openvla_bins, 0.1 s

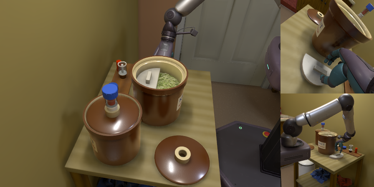R 111 -95 992, 1 74 68, -37 63 -68, 38, tips 16 20 124, 24 73 125, 6 73 125, -10 40 66, -21 39 60. Base. Camera 670, 0 -74 -68

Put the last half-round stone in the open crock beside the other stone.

128 128 128 128 128 128 101 128 128 128 128 128 128 128 128 128 128 128 128 128 128 128 128 128 128
